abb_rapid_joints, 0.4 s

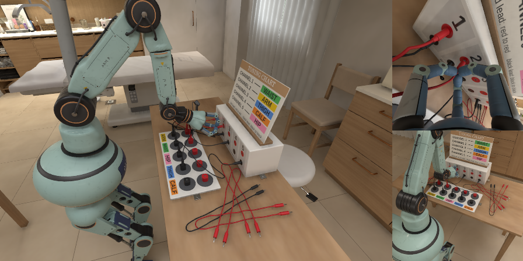R joints -5 32 139 5 -57 59, 501 30 87, 86 0 -52, 26 -86 43, 4, tips 0 -10 133, 9 5 132, -9 5 133. Torso joints 272. Base. Camera 232 -704 612, 18 80 -57, 97 -24 -2
MoveAbsJ [-5.1,31.5,139.0,5.3,-57.5,58.9], vmax, fine, tool0;
g_MoveTo 3.7;
Set_thumb [0.0,-9.6,132.7];
Set_index [8.6,5.1,132.2];
Set_middle [-8.7,5.0,132.8];
Set_torso [272.0];
Set_base [0.0,0.0,0.0];

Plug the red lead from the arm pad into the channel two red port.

MoveAbsJ [-5.0,31.9,136.8,5.2,-55.6,58.8], vmax, fine, tool0;
g_MoveTo 0.0;
Set_thumb [0.0,4.0,122.5];
Set_index [-8.4,-4.9,118.1];
Set_middle [9.4,-5.5,116.3];
Set_base [-0.2,0.0,0.0];
